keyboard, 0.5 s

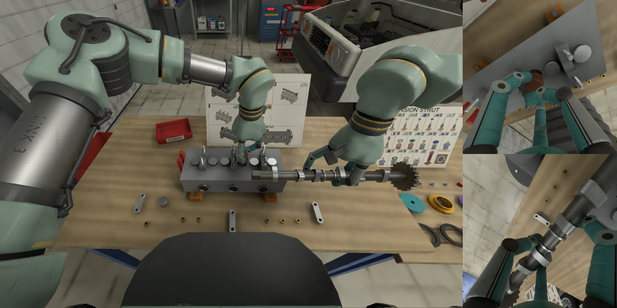R 254 361 235, 0 99 -14, -4 14 99, 54, tips 0 -4 145, 57 29 146, -30 22 147. L 48 415 373, 0 100 0, 100 0 -2, 28, tips 0 -16 122, 22 -11 151, -22 -11 150. Base. Head 0 48. Camera 1416, 0 75 67, 100 0 0

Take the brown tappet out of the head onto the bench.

R> x15 L> r7 x15
